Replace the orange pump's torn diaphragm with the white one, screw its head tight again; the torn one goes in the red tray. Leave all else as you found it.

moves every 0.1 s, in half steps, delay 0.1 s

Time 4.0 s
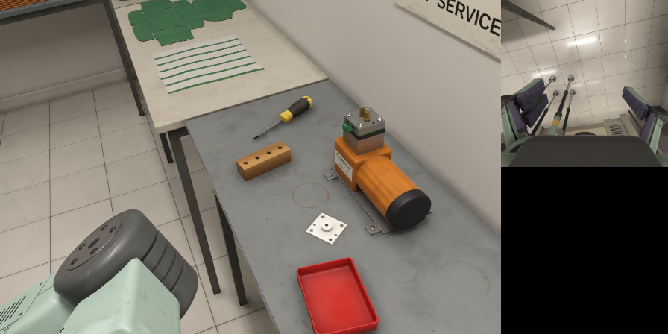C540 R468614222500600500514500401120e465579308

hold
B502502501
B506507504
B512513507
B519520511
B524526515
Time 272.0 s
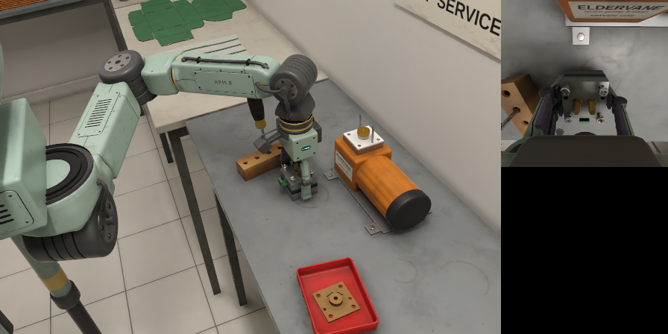C540 R508661424500600500534500406057e424608456

R509440501
R521418504e522456490
R536400506e537444485
R550396507e549446481
R560398509e561450476
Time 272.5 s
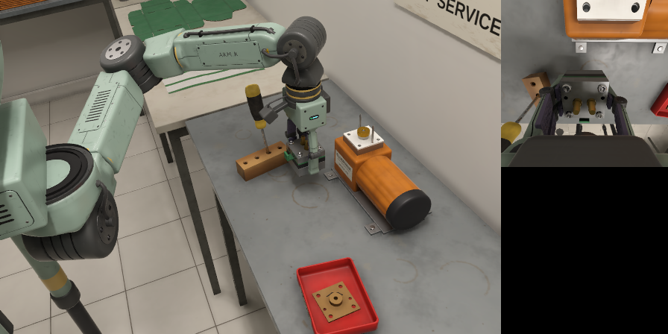C540 R514642425500600500534500406057e429600454

R566404510e567450471
R573414511e572454467
R579424513e578462461
R581446514e575476461
R570474512e565488467
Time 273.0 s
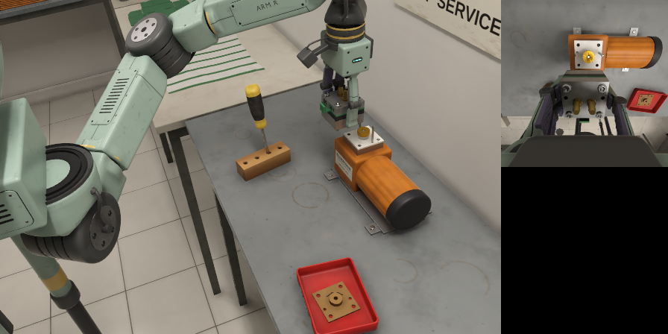C540 R533618428499600499534500406057e448587445

R549504509e542500481
R525526506e516510496
R510530503
R502522501
R498510499
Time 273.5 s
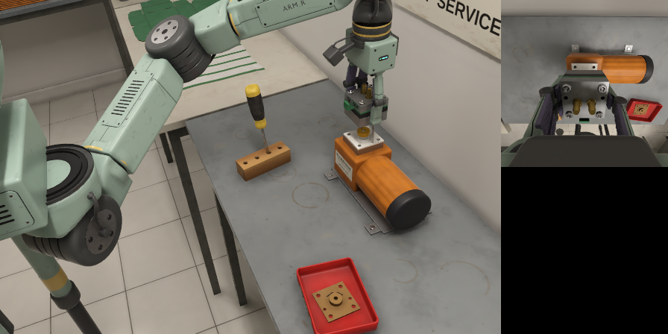C540 R542622429500600500534500406057e457588441

hold
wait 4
R499498502
R499502502
R500506500
R500508500
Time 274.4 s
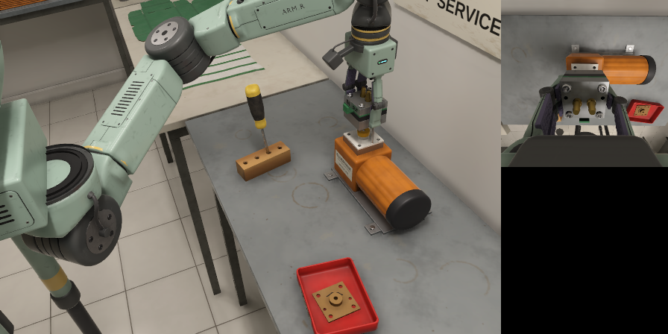C540 R542623430500600500534500406057e457589442

R500508500
R500510500
R500510500
R500510500
R500508500
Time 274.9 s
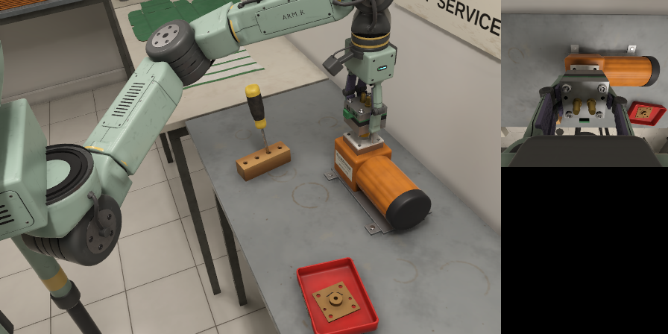C540 R542626430500600500534500406057e457591443

R500508500
R498510499
R500510500
R500510500
R500508500
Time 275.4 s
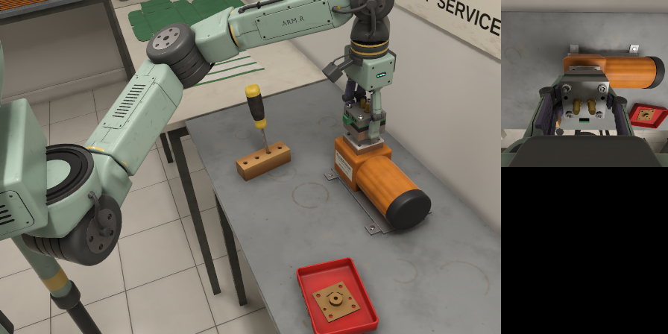C540 R542629430500600500534500406057e456592443

R500508500
R500510500
R500510500e499502502
R500510500e497498501
R499508502
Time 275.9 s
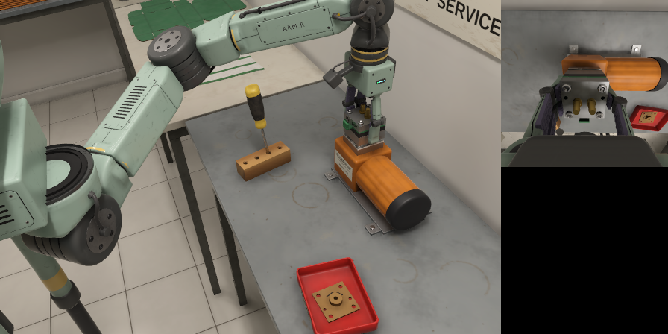C540 R542632430500600500534500406057e456594444

R500508500
hold
R498504499
hold
R500498500
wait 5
R500500500500500500523
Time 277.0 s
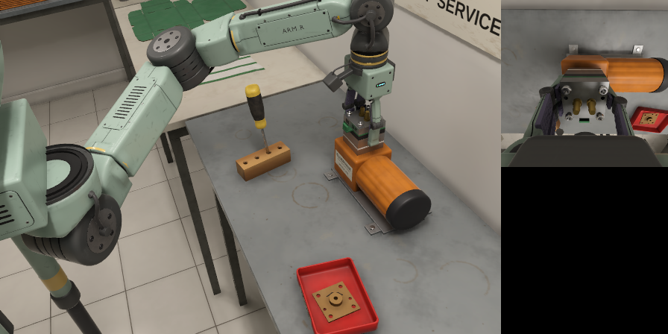C540 R542634430500600500534500406057e456594444

hold
hold
hold
hold
hold
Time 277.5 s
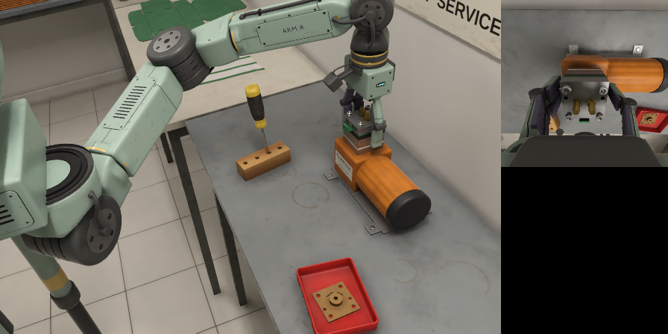C540 R542634430500600500534500406080e456594444

hold
hold
R500488500
R500474500
R498452499
R498436499499500502482
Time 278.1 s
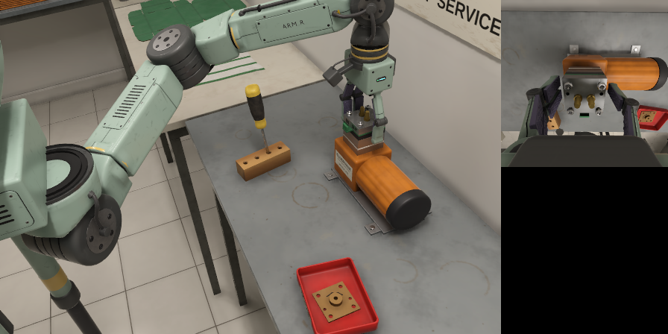C540 R542630430500600500534500406080e456593444

R495432501500494500500e502462485
R482438506500486500500
R457440516501468498500
R437442523499450497500
R417444529499436497500e419464514
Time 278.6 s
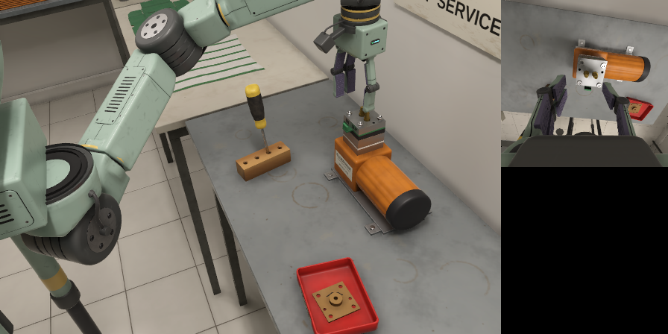C540 R536613432501600500550500413062e454585442

R408454533498432499500e404464512
R402464534497432498500
R401472536497434498500
R398484536497438498500
R401496536497444498500
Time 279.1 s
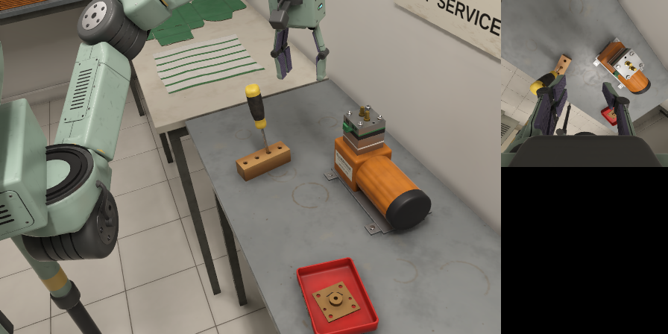C540 R511602441504600500590496458062e429577445

R414510530497458501500e417522510
R429518525497472501500e438534514
R451520519497486501500e453526509
R469516512499494502500e464504497
R485510505e481492493
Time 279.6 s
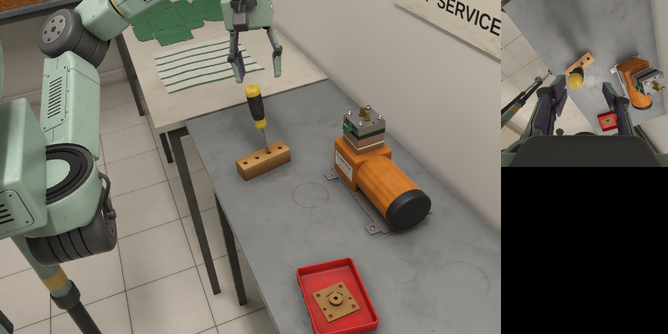C540 R492605447506600499599494485062e407582448

hold
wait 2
R500500500
hold
hold
R496520500499500497500
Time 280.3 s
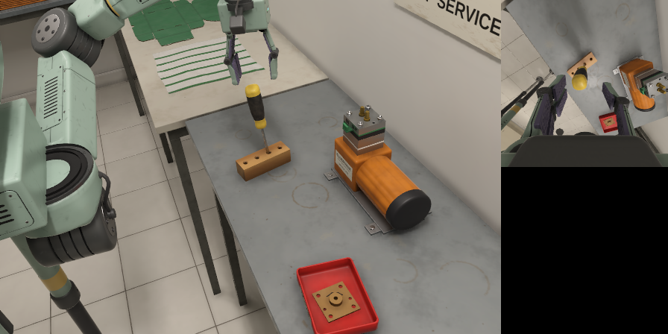C540 R491606448505600499599495486062e405581447

R494540499500500493500
R491554499501500491500
R491562499501500491488e463538508
R497568498e473536507
R503570499e486534508
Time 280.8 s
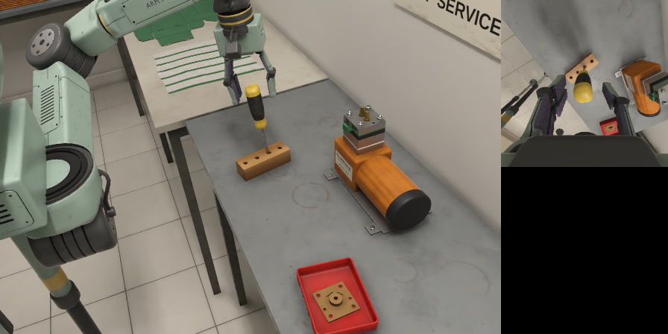C540 R489618447511599499598489486061e399588449

R507572500e494536510
R507572500e497532510
R505554499
R503532499
R501514498
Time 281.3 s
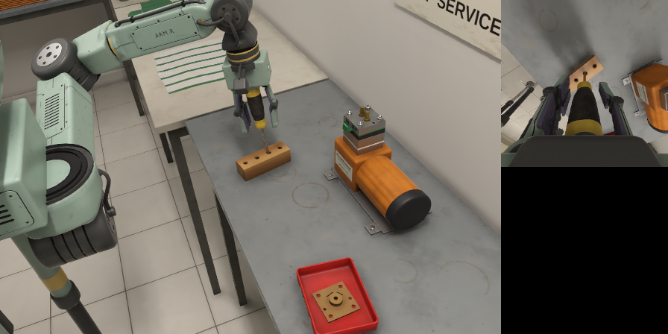C540 R491635447511599499598489486050e397596451

hold
hold
R500504500500500500460
R500504500500500500460
R500504500500500500460
R500504500500500500460
